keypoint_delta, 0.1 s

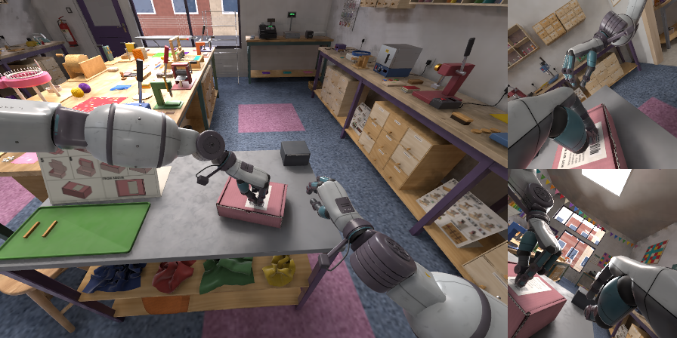R 187 459 383, -11 72 68, -11 -69 71, 13, tips 22 41 153, 30 74 155, 6 74 155. L 12 512 409, 14 99 -1, -99 14 6, 0, tips 19 -53 152, 25 -64 155, 9 -56 78. Base. Head 0 42. Camera 603, 0 67 74, 100 0 0

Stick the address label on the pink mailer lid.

R500501501500500500500500500t500500500i500499500m500499500 L501504518500500500500500500t507471487i507533484m500500500 B500500500
